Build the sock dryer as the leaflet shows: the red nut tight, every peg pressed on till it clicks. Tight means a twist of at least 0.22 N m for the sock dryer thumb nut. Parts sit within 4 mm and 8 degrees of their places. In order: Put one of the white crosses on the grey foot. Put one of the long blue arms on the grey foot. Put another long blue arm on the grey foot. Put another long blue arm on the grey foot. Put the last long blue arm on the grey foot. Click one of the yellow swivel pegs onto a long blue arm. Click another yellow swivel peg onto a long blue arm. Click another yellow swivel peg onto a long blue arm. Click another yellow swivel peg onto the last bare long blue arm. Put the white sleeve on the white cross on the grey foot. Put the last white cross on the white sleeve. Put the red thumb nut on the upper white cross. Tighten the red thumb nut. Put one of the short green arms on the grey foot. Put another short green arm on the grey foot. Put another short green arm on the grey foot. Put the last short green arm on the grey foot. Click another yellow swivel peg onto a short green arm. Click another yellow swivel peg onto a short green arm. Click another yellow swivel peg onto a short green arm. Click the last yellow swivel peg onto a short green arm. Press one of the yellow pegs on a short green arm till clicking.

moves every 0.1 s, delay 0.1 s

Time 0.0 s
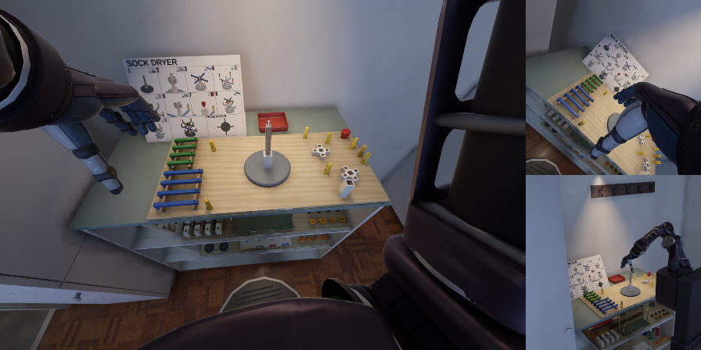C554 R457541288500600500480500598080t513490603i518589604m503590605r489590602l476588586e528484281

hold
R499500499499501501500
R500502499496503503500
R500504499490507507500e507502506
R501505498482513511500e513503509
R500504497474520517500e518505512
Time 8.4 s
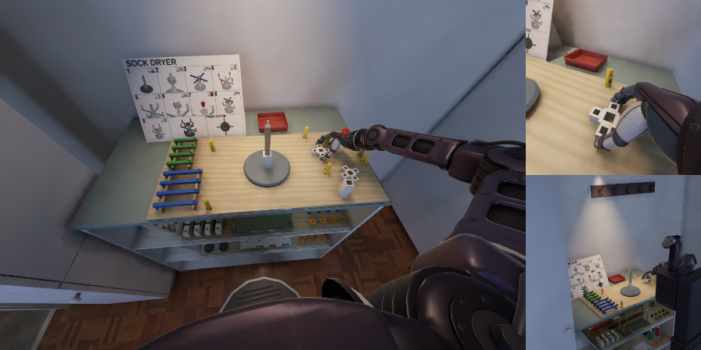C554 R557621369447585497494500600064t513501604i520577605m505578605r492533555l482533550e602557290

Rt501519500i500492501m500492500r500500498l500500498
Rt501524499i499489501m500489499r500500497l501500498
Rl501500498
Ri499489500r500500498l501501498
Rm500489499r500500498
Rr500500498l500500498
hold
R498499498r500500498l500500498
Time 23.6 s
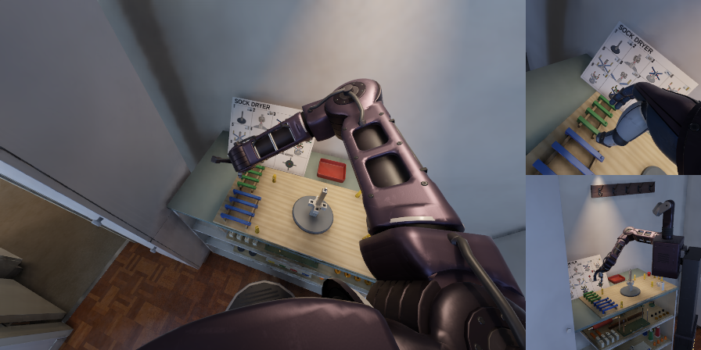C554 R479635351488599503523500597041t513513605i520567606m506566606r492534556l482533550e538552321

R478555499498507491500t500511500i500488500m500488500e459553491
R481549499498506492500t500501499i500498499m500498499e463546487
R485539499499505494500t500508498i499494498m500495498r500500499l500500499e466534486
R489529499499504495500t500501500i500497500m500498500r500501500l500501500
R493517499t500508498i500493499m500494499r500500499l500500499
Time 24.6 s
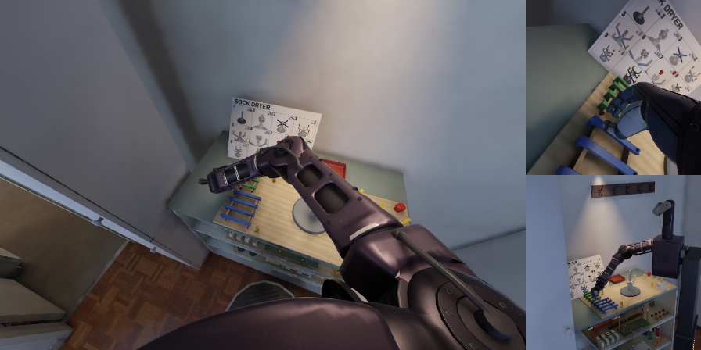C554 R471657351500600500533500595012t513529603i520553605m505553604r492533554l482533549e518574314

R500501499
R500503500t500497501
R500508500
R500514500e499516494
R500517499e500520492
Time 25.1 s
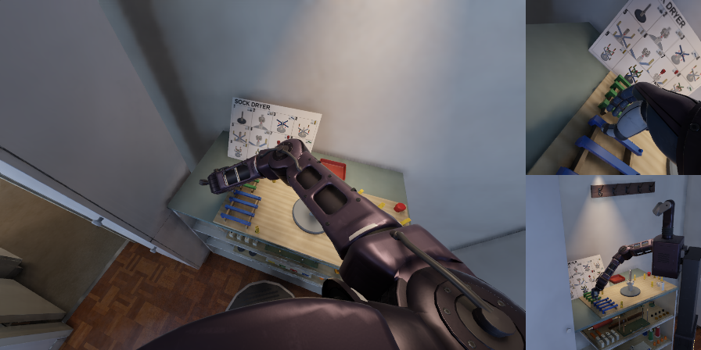C554 R472662351500600500533500595021t512523605i520556605m505556605r492533556l482533550e518577313

R500516499501500500500e499519492
R499512499e499514493
R499508499e500511495
Re501507497
R500501499
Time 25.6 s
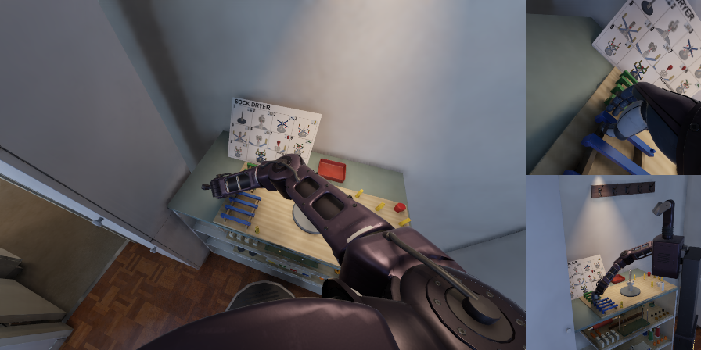C554 R472666351500600500532500595021t512523605i520556605m505556605r492533556l482533550e518584310

hold
hold
Rt500506500i500496500m500495500
hold
Rt500506500i500495500m500495500
Rt500505500i500495500m500495500
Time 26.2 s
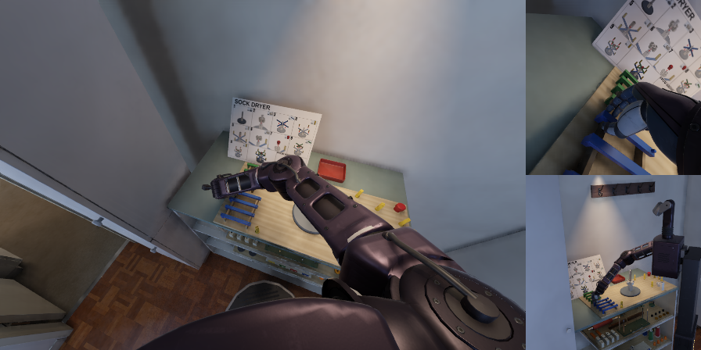C554 R472666351500600500532500595011t513528605i520552605m505552605r492533556l482533550e518585310

Rt500505500i500495500m500495500
Rt500501500m500500499
Rt501509497i499497499m500496498r500500499l500500499
Rt502517493i498494497m500493496r500500498l501500498
Rt502522491i498492496m500490495r500500497
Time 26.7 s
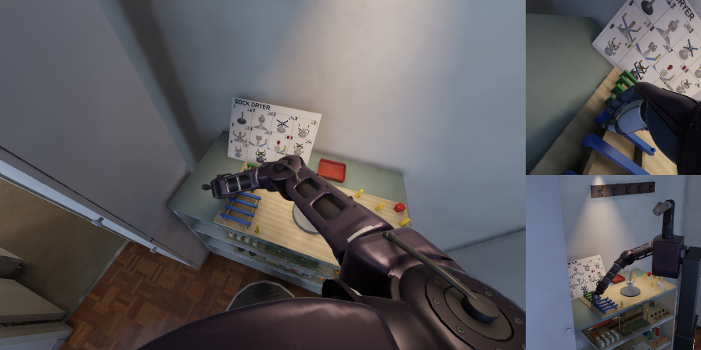C554 R472666351500600500532500595008t513529605i520550606m505550605r492534555l482533550e518585310

Rt502520492i498491496l501500498
Ri499490496m499490495r500500498l501500498
Rr500500498
Rr500500498l500500498
hold
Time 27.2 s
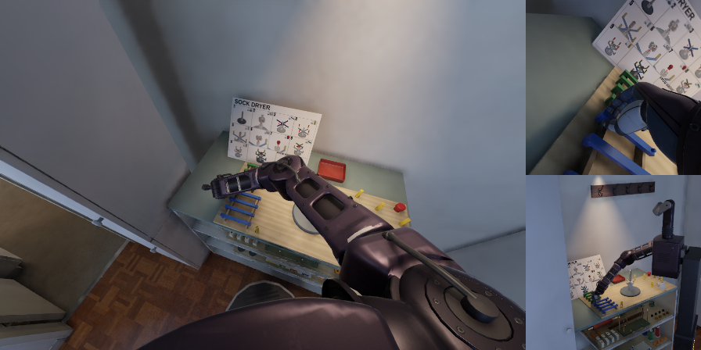C554 R472666351500600500532500595006t513530604i521550605m506550605r492533552l483533547e518585310

R500499498i498491497m499490496r500500498l500500498
hold
Rr500500498l500501498
hold
hold
R500495499r499501499l500501499
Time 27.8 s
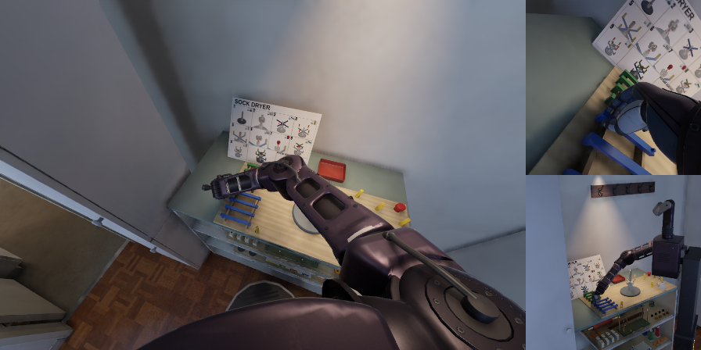C554 R472666351500600500532500595007t513530604i520550605m505550605r492533549l482534544e518585310

R501489499
R506480498499497500500
R513474497497493500500
R523468496494487501500r500501499l500501500
R533465494492483501500e552463519
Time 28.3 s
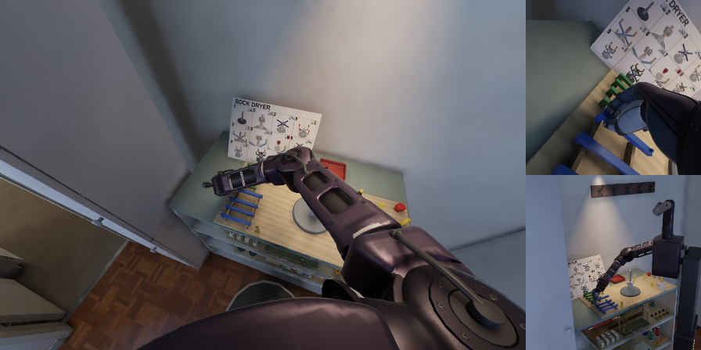C554 R475658350500600498527502596007t513530604i520550605m505550606r491534548l482535543e529577316

R543466492491477500500e562460514
R549469490490474499500e564459507
R552469489489471499500
R552470488489471498500
R552470488491471497500
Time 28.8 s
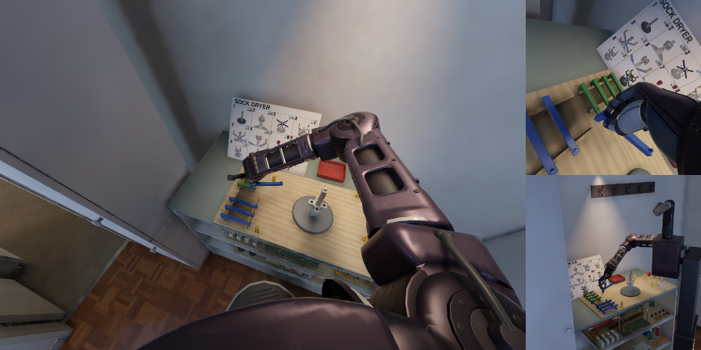C554 R500641345505598482481519596007t513530604i520550605m505550606r491535547l482535543e559557318

R552470488493471497500e558474480
R552470488495471497500
R552470488497470497500e556485468
R552471487500470499500e555491462
R552471487502470501500e556498454
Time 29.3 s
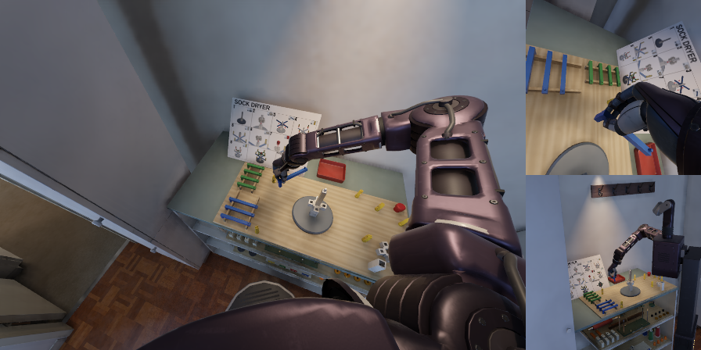C554 R524627341519596481442526577007t513530604i520550605m505550606r491535547l482535543e587547305

R552473487505472505500
R550479487508473509500
R545491488508475512500
R538506490508479513500
R529524494506485511500
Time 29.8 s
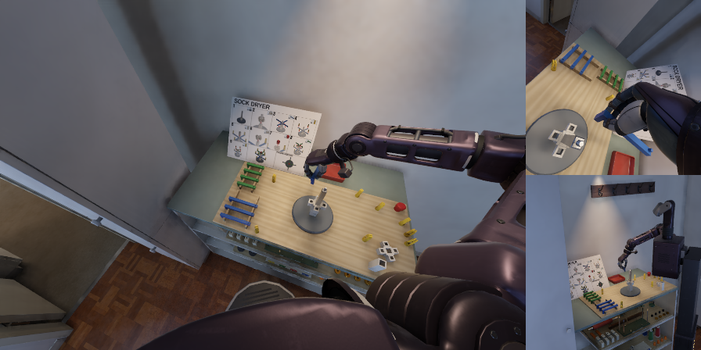C554 R549619335508600501410506543007t513530604i520550605m505550606r491535547l482535543e607551280

R520537497505489508500
R512542498503493505500
R506539499502496503500
R502528499
R500517499
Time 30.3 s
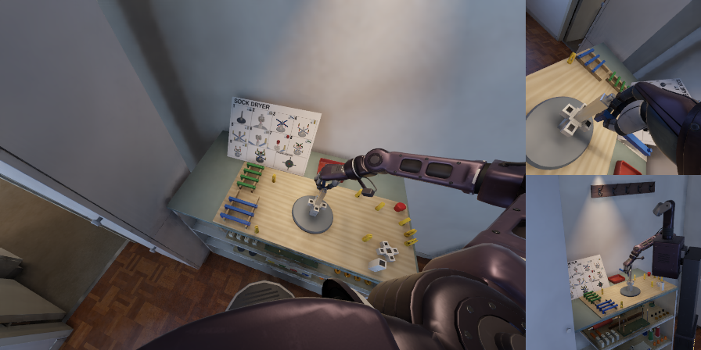C554 R555636334498600506406496532007t513530604i520550605m505550606r491535547l482535543e607557280

R500507499
hold
R499500499
hold
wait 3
R498499499
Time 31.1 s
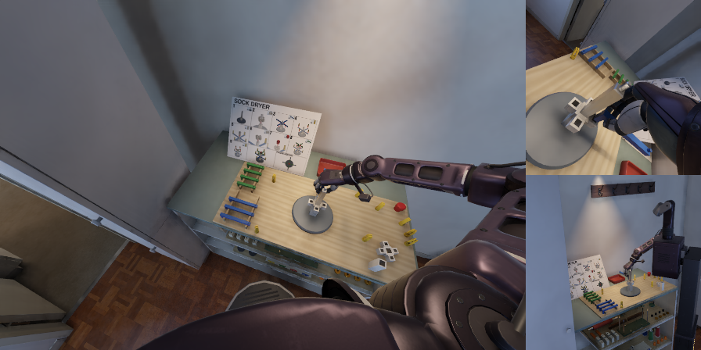C554 R556639334498600506405496532007t513530604i520550605m505550606r491535547l482535543e607558281

hold
R498499500
hold
R498499499500500501500
hold
R499500499
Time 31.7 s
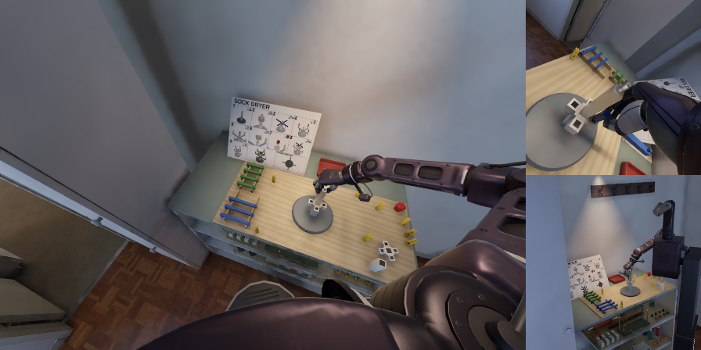C554 R555639334497600506405495532007t513530604i520550605m505550606r491535547l482535543e607558281

hold
R499500500501499499500
R499501500502499499500
R498502500502500499500e499498502
R498503500
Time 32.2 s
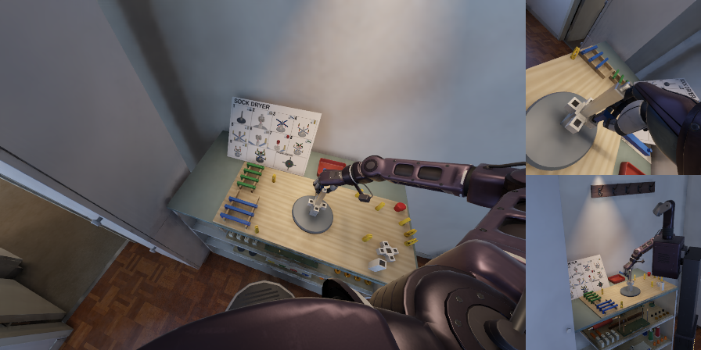C554 R555640335498600508405495532007t513530604i520550605m505550606r491535547l482535543e607558281

R498504500
R499506499
R499505499
R499505499
R499506499
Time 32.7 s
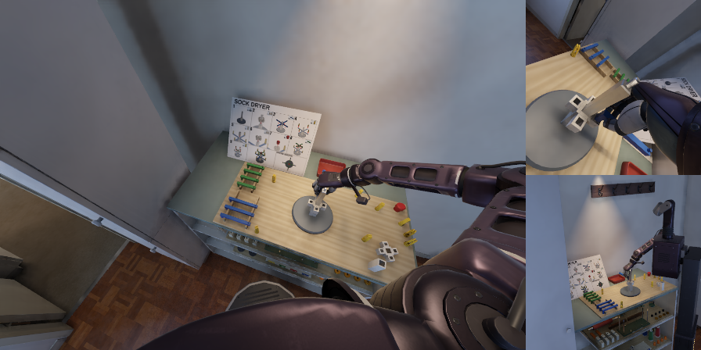C554 R555643335498600508405495532007t513530604i520550605m505550606r491535547l482535543e606559282

R499506499
R499506499
R499505500
R499504500
R499503499t503519493m499489495r500501500
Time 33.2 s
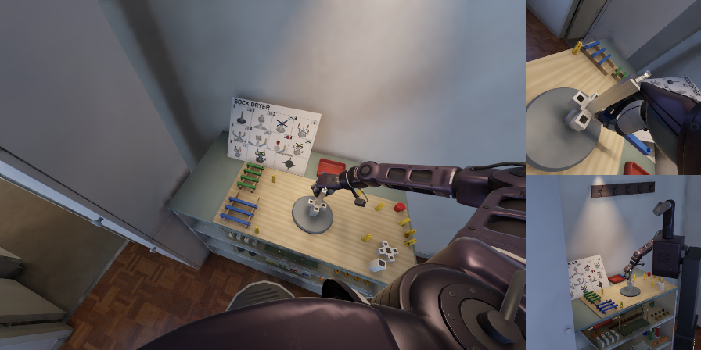C554 R555646335498600508405495532007t513530604i520550605m505550606r491535547l482535543e605561283

hold
hold
hold
Rt501510497i499495499m500495498
Rt499500500i500499500m501500500
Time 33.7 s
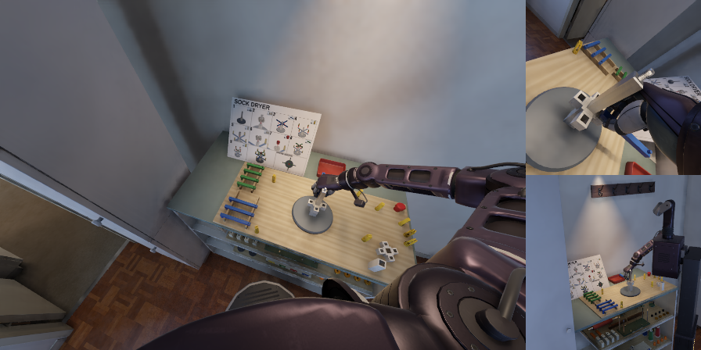C554 R555646335498600508405495532007t513530605i520550605m505550606r492536547l482535543e605561283

Rt500498500i500502500m500502500
Rt500496500i500504500m500504500
Rt500493499i500507499m499506499r500500501l500500501
Ri500506500r500499504l500498504
Rt500497500i500502500m500502500r500499503l500499503
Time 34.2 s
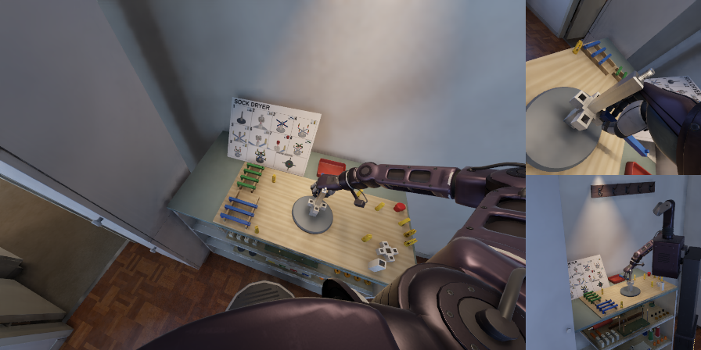C554 R555646335498600508405495532021t512522604i521557605m505556605r492535550l482534545e605561283

Rr500499505l501498504
Rr500499504l501499503
Rr500499504
R498496500500500499500r500500502
R496492500500501499500l500500501
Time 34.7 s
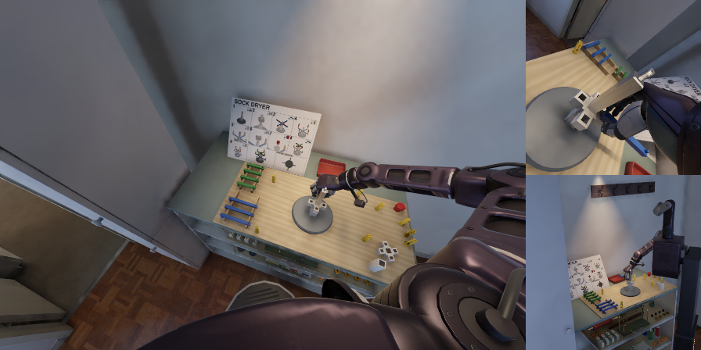C554 R555646335498600508405496532021t513523605i520556605m505556606r492534555l482533549e605561283

R494483500499502498500r500500501l500500501
R491472499498504496500
R487461500498505494500e505485493
R482453501497508493500
R476457502495511491500
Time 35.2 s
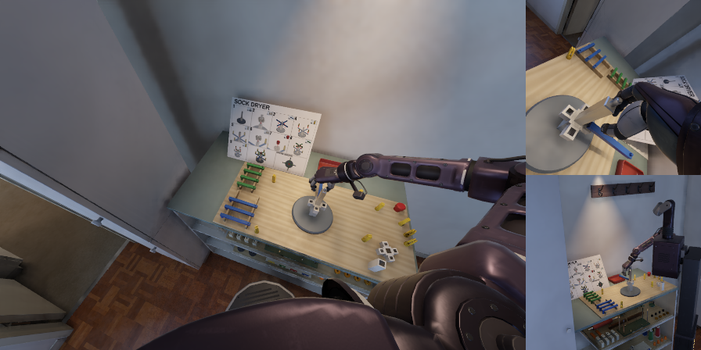C554 R550629335507600505409505540020t513523605i520556605m505556606r492534556l482533550e607554281

R469467503493516489500
R460485504492520488500
R452502506492525489500
R447515506492527492500
R445523506494529496500
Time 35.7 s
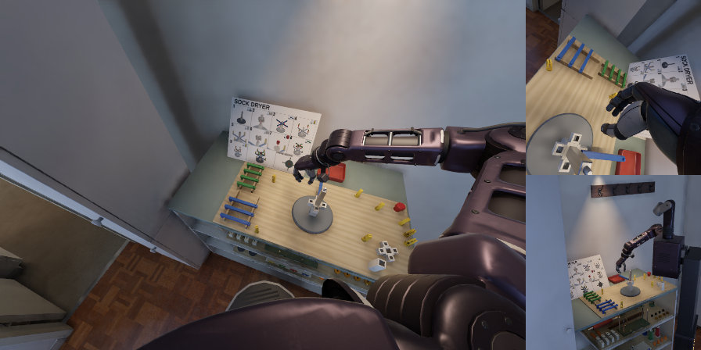C554 R532626337523597487429525566020t513523605i520556605m505556606r492534556l482533550e593550299

R445526504498529500500
R446527503501529502500
R446526503503529504500
R445527503505529504500e448529521
R446527502507529504500e444528517
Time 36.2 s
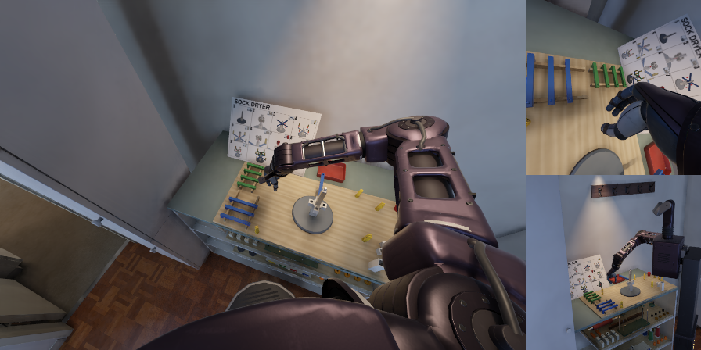C554 R505639339511597479468524592020t513523605i520556605m505556606r492534556l482533550e568562315

R445527502508529503500e440530512
R446527502509529503500e435528507
R446527501511529502500e426522502
R450525501511526501500e428521495
R456521501510523500500e435520489
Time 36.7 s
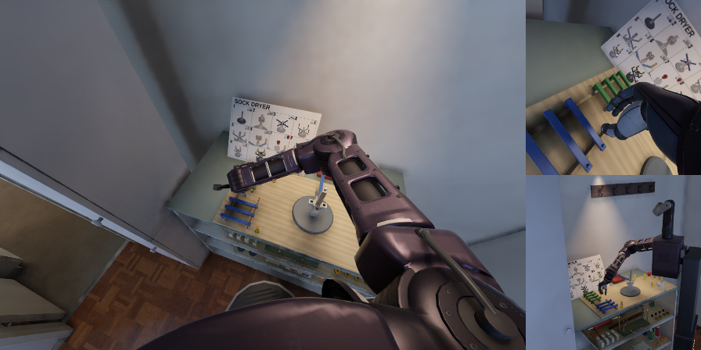C554 R476653341500600493518507598020t513523605i520556605m505556606r492534556l482533550e535575317

R468516500508518499500e449516487
R479510500505512499500e464508489
R489506500503506499500e479503493
hold
hold
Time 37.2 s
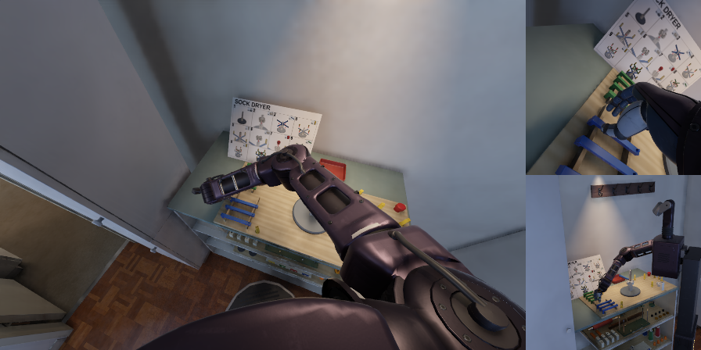C554 R468657341500600500532500595020t513523605i520556605m505556606r492534556l482533550e519579313

hold
hold
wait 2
R500500498
R501500498
hold
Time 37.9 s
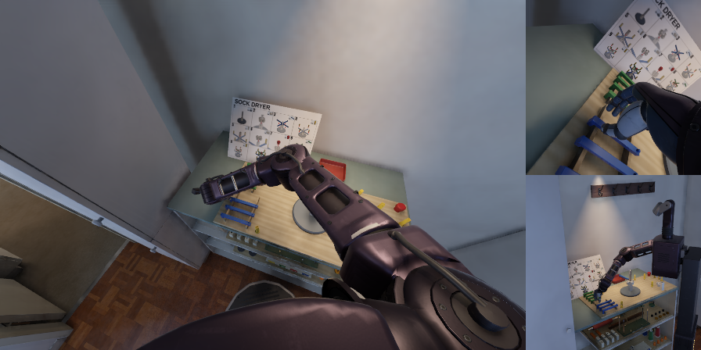C554 R468657341500600500532500595020t513523605i520556605m505556606r492534556l482533550e519579313

hold
hold
R499502500
R499506500
R499511500500501500500
R499515499
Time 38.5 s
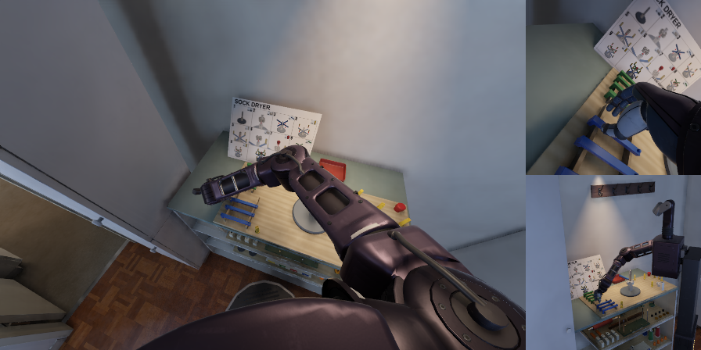C554 R468659341500600500532500595020t513523605i520556605m505556606r492534556l482533550e518581312

R500516499
R500514499
R500510499e501512494
R499505499e503511495
Re503506498
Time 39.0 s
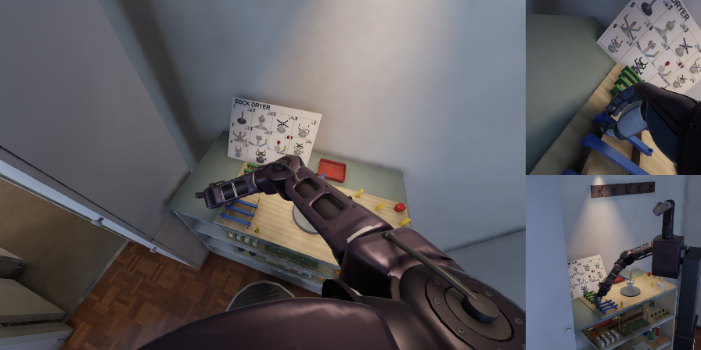C554 R468666342500600500533500594020t513523605i520556605m505556606r492534556l482533550e518586309

R500501499
hold
Rt500506500i499495500m500494500
hold
Rt500506500i500495500m500494500
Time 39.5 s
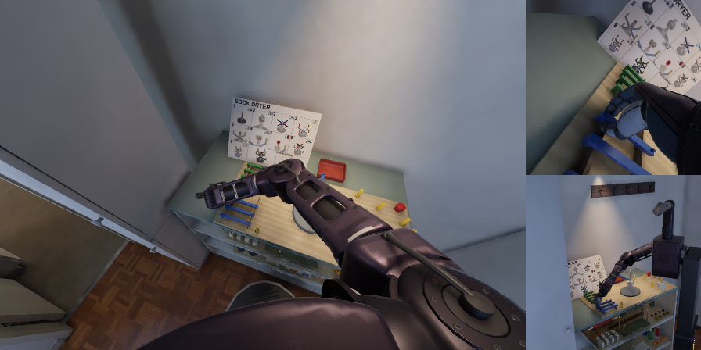C554 R468666342500600500533500594013t513526605i520553605m505552606r492534556l482533550e518587309

Rt500506500i500495500m500494500
Rt500501499i500495500m500499499
Rt500503499i500499500m500498499
Rt501511496i499497498m500495497r500500499
Rt502518494i499494497m500491496r500500497l500500498
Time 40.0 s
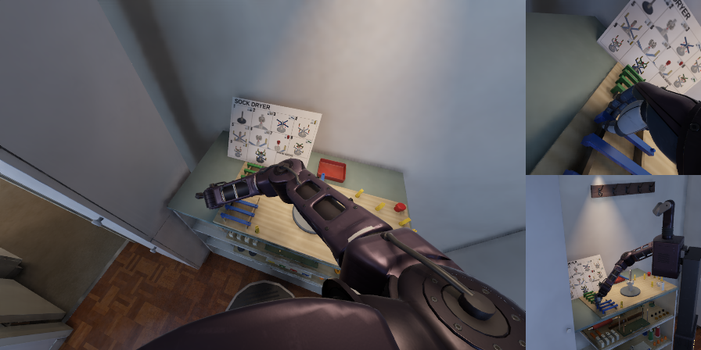C554 R468666342500600500533500594009t512527605i520549606m505550606r492534556l482533550e518587309

Rt502522491i498491496m499489495
Rt502520492l501500498
R500497499500499501500r500500498l501501498
R501493499500497501500r500500498
R505487499499494501500r500500498l500500498
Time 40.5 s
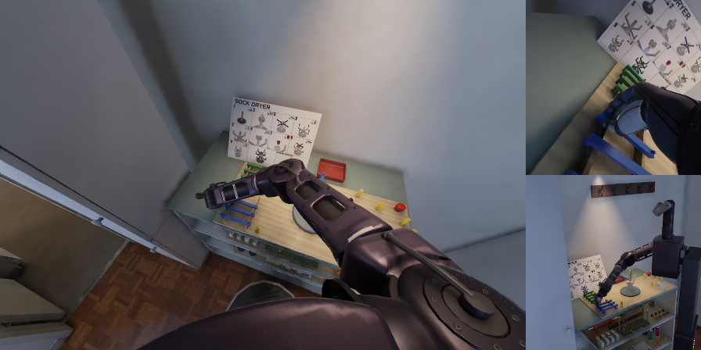C554 R469665341499600500532500595006t513530604i519549605m505549605r492534552l483534547e519586310

R510482498497488500500
R516480497494481500500r500500498l500500498
R522479497493475500500e541472517
R526481496492471500500e544470515
R527484496491468499500r500501498l500501499e543471511
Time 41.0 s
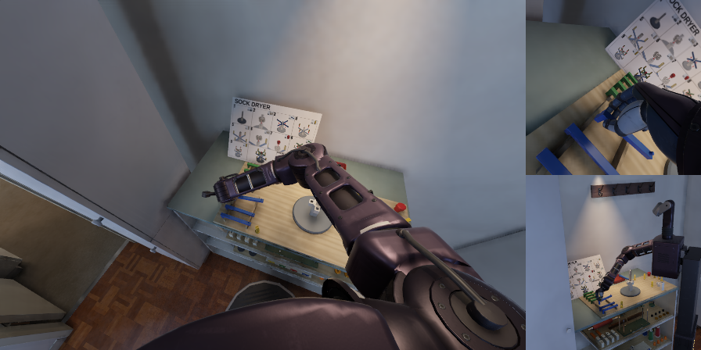C554 R476657340500600492503508600006t513530604i519549605m505549606r492534549l482534544e536575317

R528488495491466498500e540473507
R527489495492465497500e534473504
R527489495493465497500
R527489495494466496500e530480499
R527489494496466496500t501519493r499501499l500501499e529486497
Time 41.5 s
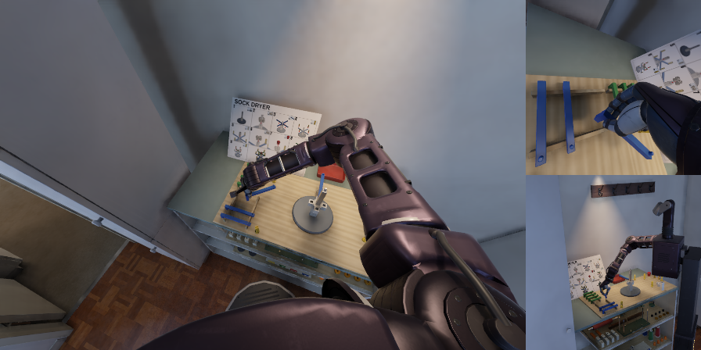C554 R491651338514597483444522580006t513530604i519549605m505549606r492534548l482535544e553563319

R527490494497466496500e529489495
R528489494498465497500e528489494
R528489494499465497500e529491492
R528489493500465498500e528492491
R528490492500465500500e527493490
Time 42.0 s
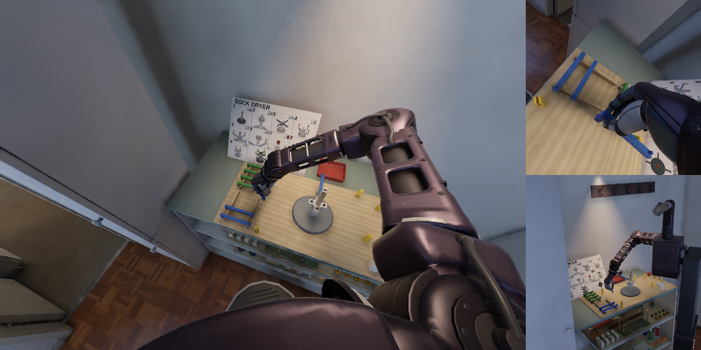C554 R504646336526596491413527541007t512530604i519549605m505549606r491535547l482536543e567558316

R529491493500465501500e530497487
R529491493501465502500e530502485
R529492493501465503500
R529492493500465505500
R529492494499465506500
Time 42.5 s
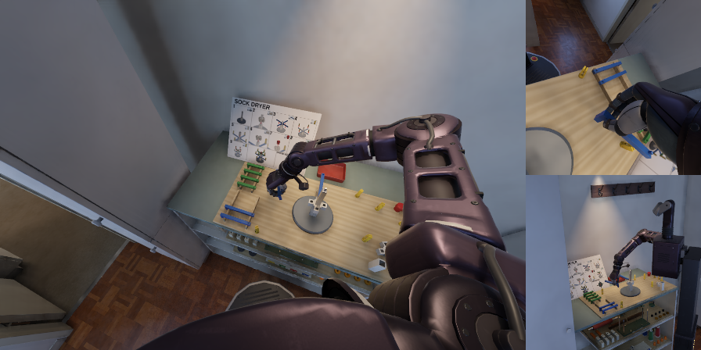C554 R520641333521597509405523479007t512530604i519549605m505549606r491535547l482536543e581558309

R529492494498465507500
R529492494496465507500
R529493495495466507500
R529495496494466508500e502501498
R528498496493467507500e495501504
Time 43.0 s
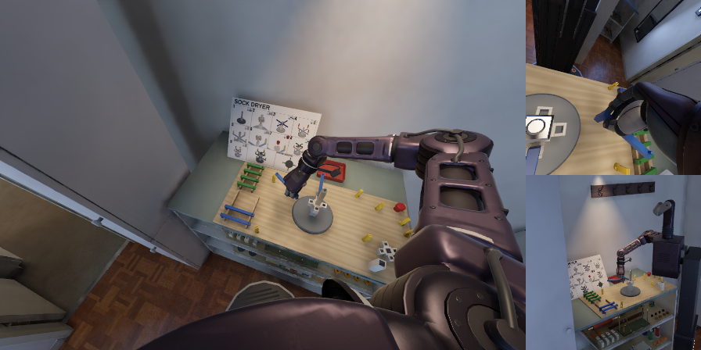C554 R534638331502600509430508429007t512530604i519549605m505549606r491535547l482536543e587561304

R525501497492469506500e490501507
R521504497493473504500e486501511
R516505498494480503500e485498512
R510505499496486501500e488497508
R505503499498492500500e493499504
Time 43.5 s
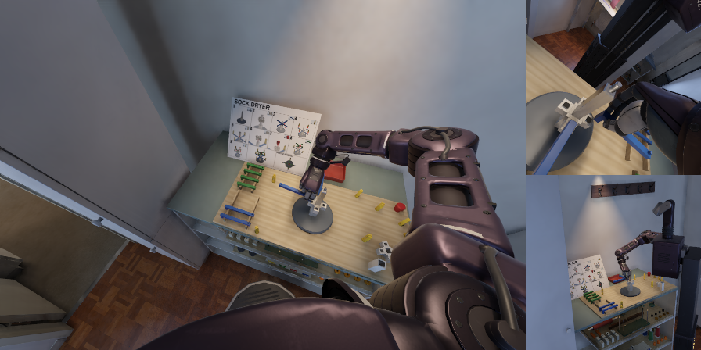C554 R544639330492600497463495407007t512530605i519549605m505549606r491535547l482536543e582560308

hold
hold
hold
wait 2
R499500499501500500500
R500500499502499500500
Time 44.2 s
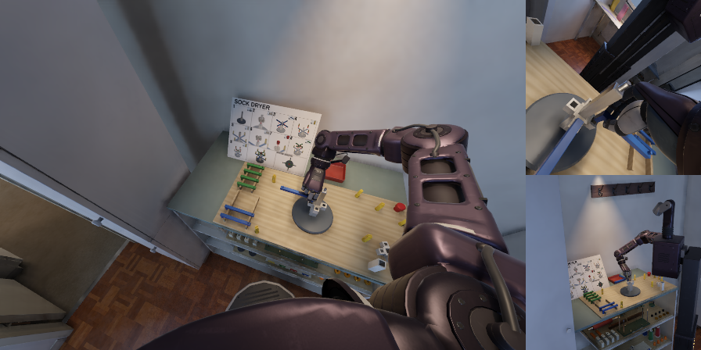C554 R545640330493600496467494406007t512530605i519549605m505549606r491535547l482536543e581561308

R500501499502498500500
R500501499502498500500
R500503499502499500500
R500504499
R499505498
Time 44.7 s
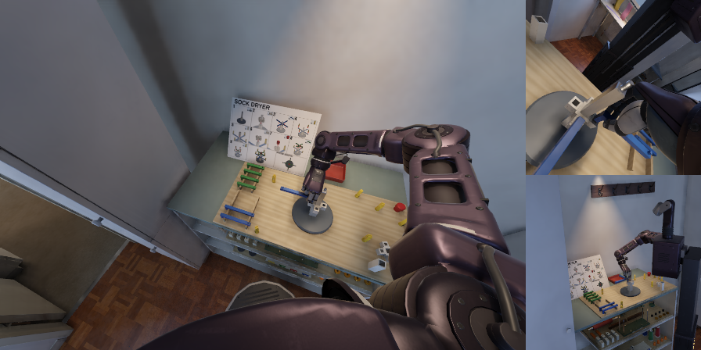C554 R545641330493600499470497405007t512530605i519549605m505549606r491535547l482536543e582561308

R499506498
R499506499t500519492r500501500
R499506499
R499505499
R499506499
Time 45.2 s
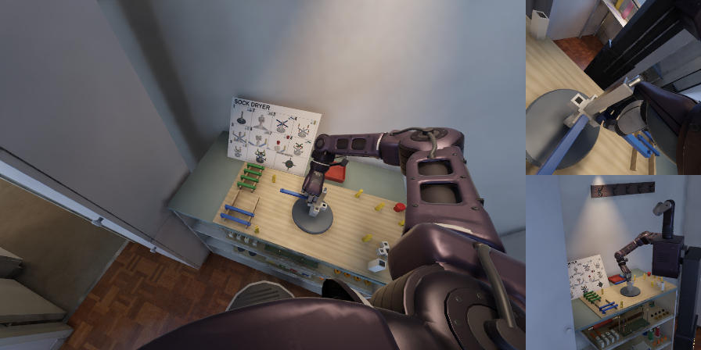C554 R545644330493600499470497405006t512530604i519549605m505549606r491536547l482536543e581563308

R499505499
R499505499
R499503499
hold
R499500499
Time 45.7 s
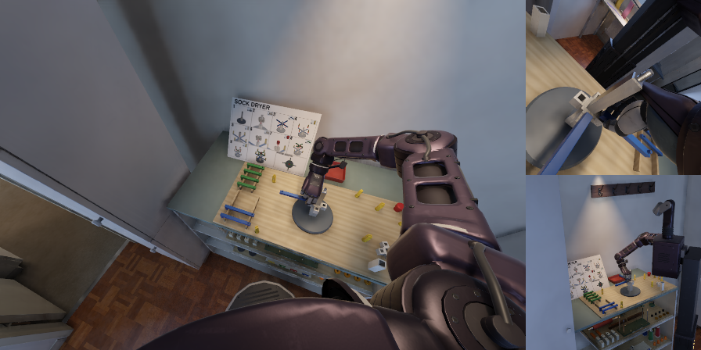C554 R545646330493600499469497405006t512530604i519549605m505549606r491536547l482536543e580564308

hold
hold
Rt501514495i499494498m500493496
Rt500504499i500498499m500498499
Rt500499500i500501500m500501500
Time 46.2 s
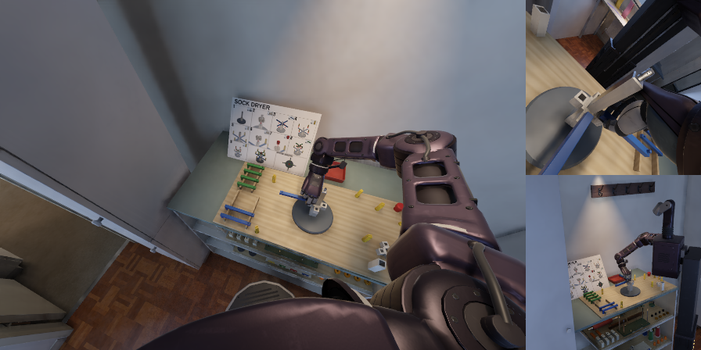C554 R545646330493600499470497405008t512529605i519550605m505550606r491536547l482536543e580565308

Rt500497500i500503500m500503500
Rt500495500i500506500m500506500
Rt501494499i500507500m500506499r500500503l500500502
Rt501496500i500503501m500504500r500499503l500499503
Rm500501500r500498506l501498505
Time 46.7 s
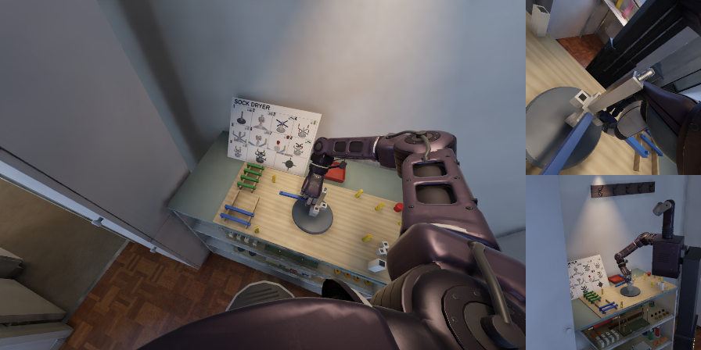C554 R545647330493600499470497405021t512523604i519557605m505556605r491536549l481535544e580565308

Rr500499503l500499503
Rr500501503
R499498499r500500502l500500501
R498496499500502500500l500500501
R495493499500505500500
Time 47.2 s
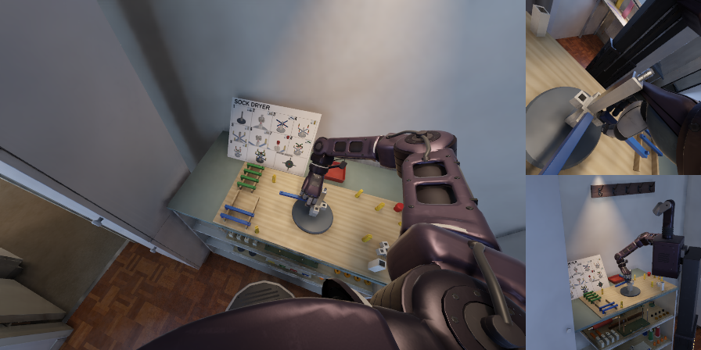C554 R545646330493600499469497405021t512522604i519556606m505556605r491535554l481534548e580564308

R492489500500510500500r500500501l500500501
R488486500500516500500r500500501e509490495
R484485500500522499500e510489495
R481485500500527499500r500499501e513490492
R478487501500531499500l501499500e513493492
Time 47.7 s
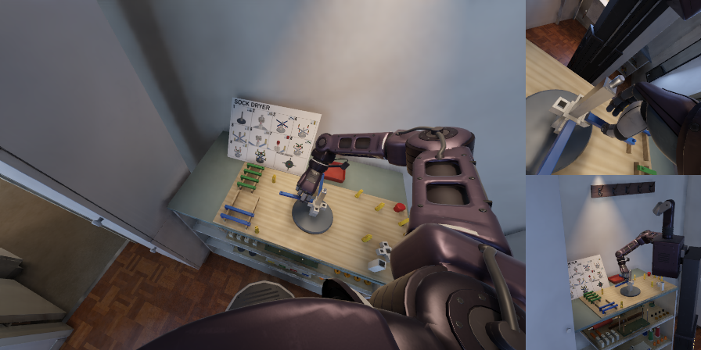C554 R538639330494600502438497422021t512522604i519556606m505556605r491534555l481534549e584560306

R476489502500534500500l501499501e514493490
R475493502500535500500e512494491
R475495502500535500500e509494493
R476497501500534500500
R476497501500534500500
